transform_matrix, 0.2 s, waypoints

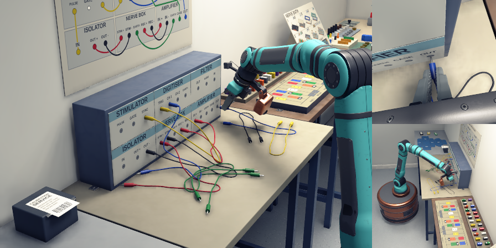R 805 -268 65, 49 12 -86, 24 -97 0, 10. Camera -421 1144 760, 66 -65 -38, -70 -71 -2
matrix: 0.839 0.238 0.488 0.805 0.207 -0.971 0.117 -0.268 0.502 0.003 -0.865 0.065; gripper: 0.010

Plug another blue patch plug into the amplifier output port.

matrix: 0.830 0.238 0.504 0.816 0.205 -0.971 0.120 -0.266 0.518 0.004 -0.855 0.066; gripper: 0.000
